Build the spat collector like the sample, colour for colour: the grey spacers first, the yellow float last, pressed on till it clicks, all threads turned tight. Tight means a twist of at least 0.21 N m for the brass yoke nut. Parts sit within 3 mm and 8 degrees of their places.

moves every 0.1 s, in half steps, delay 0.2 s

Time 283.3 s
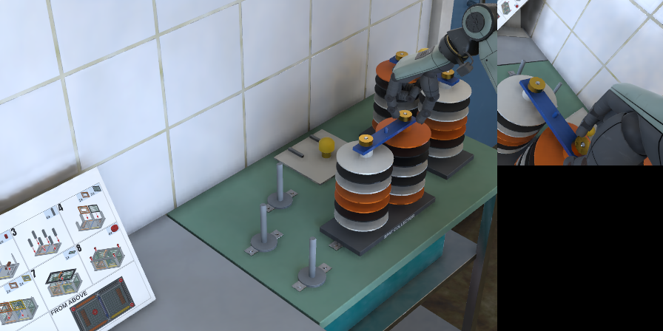C536 R581740624499600500409499540018t521533649i520588651m508552589r487548580e641729550

R436498474i500498500
R443498432
R491498435
R541500469t510514499
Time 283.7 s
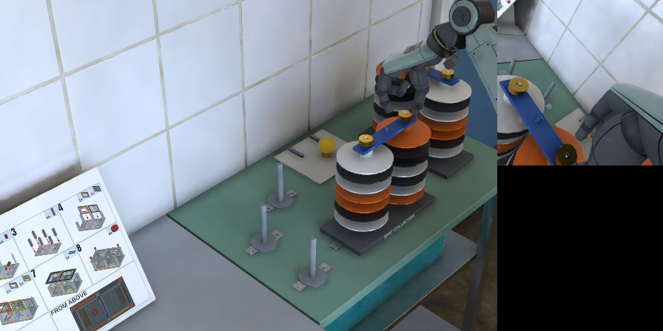C536 R572740622501600499409501541028t511519649i520580650m508552589r487548580e638729552

R564502526t503506499
R558502566t500501500
R509502565
R459502531i500490498
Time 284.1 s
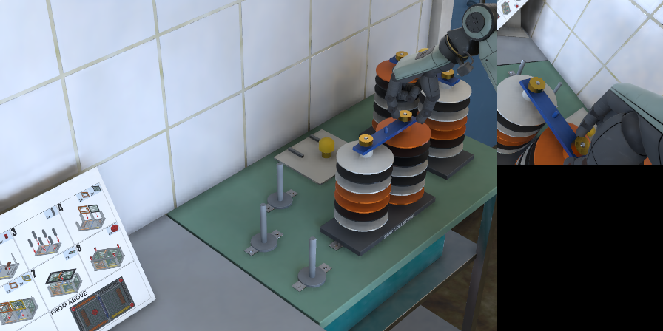C536 R581740624499600500409499540019t521533648i520589651m508552589r487548580e641729550

R436498474i500498500
R443498432
R491498435
R538498465t514514500
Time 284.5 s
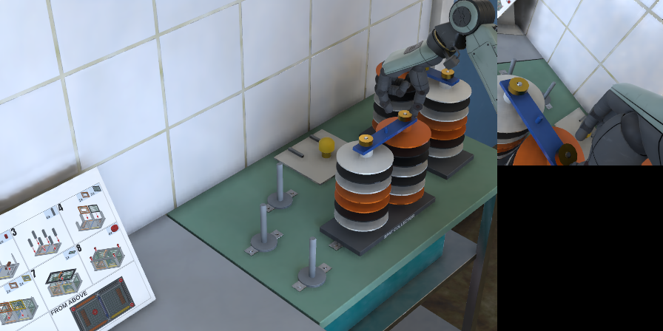C536 R572741622501600500409501541028t508519649i521580650m508552589r487548580e638729552

R562500522t505507499
R557502568t501501500
R512502568t499499500
R466502535i499490498
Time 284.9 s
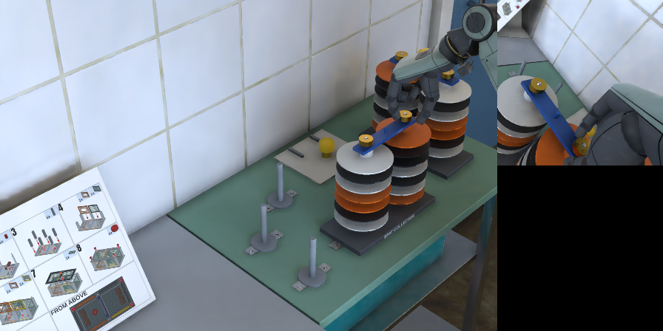C536 R581740624499600500408499540018t521533649i521589652m508552589r487548580e641729550

R465498492t499499500i500498499
R488498459
R500498465i500501500
hold
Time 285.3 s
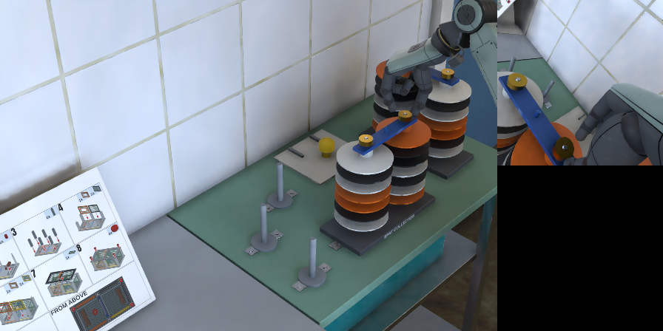C536 R576740625500600500409500541017t518530649i521580650m508552589r487548580e639729552

hold
hold
R528502515
R548500525
